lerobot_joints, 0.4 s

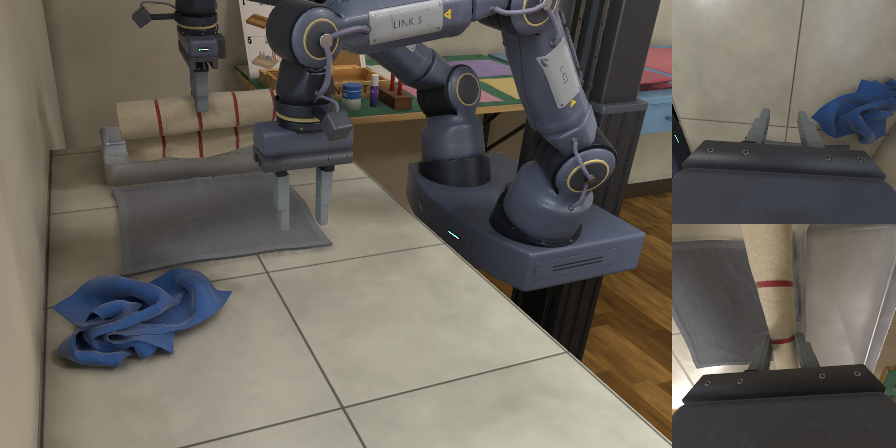R joints -13 56 21 30 -42 104 -160, 623 -118 174, 0 -9 -100, 0 -100 9, 33. L joints -10 39 -25 56 -5 84 -99, 577 307 136, 0 0 -100, 100 0 0, 40. Torso joints 386. Base. Camera 813 982 480, -34 -83 -44, -93 37 3
{"right_j1.pos": -13.1, "right_j2.pos": 56.4, "right_j3.pos": 21.3, "right_j4.pos": 30.1, "right_j5.pos": -41.8, "right_j6.pos": 104.4, "right_j7.pos": -160.5, "right_grip.pos": 30, "left_j1.pos": -9.9, "left_j2.pos": 38.5, "left_j3.pos": -24.5, "left_j4.pos": 56.5, "left_j5.pos": -4.8, "left_j6.pos": 84.2, "left_j7.pos": -98.8, "left_grip.pos": 36, "t1.pos": 385.9, "forward.pos": 0.0, "left.pos": 0.0, "turn_left.pos": 0.0}

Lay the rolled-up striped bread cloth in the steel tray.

{"right_j1.pos": -13.1, "right_j2.pos": 56.4, "right_j3.pos": 21.3, "right_j4.pos": 30.0, "right_j5.pos": -41.8, "right_j6.pos": 104.5, "right_j7.pos": -160.5, "right_grip.pos": 27, "left_j1.pos": -9.9, "left_j2.pos": 38.5, "left_j3.pos": -24.5, "left_j4.pos": 56.5, "left_j5.pos": -4.8, "left_j6.pos": 84.2, "left_j7.pos": -98.8, "left_grip.pos": 36, "t1.pos": 386.0, "forward.pos": 0.0, "left.pos": -11.5, "turn_left.pos": 0.0}
